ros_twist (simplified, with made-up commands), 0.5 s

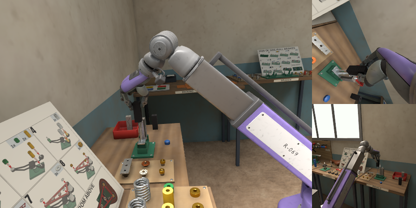R 563 -284 1008, -14 -45 -88, 96 -29 0, 19, tips 15 29 122, 24 63 123, 6 63 123, -8 29 65, -16 31 56. Base. Camera 632 365 1181, -20 -94 -26, -97 23 -9

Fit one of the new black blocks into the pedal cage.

twist: {linear: {x: -0.001, y: 0.002, z: -0.055}, angular: {x: 0.00, y: 0.00, z: 0.00}}
gripper: {position: 0.004}
thumb: {thumb_x: 0.000, thumb_y: 0.000, thumb_z: 0.000}
index: {index_x: 0.000, index_y: 0.000, index_z: 0.000}
middle: {middle_x: 0.000, middle_y: 0.000, middle_z: 0.000}
ring: {ring_x: 0.000, ring_y: 0.000, ring_z: 0.000}
little: {little_x: 0.000, little_y: 0.000, little_z: 0.000}
cmd_vel: {linear: {x: 0.000, y: 0.000}, angular: {z: 0.000}}
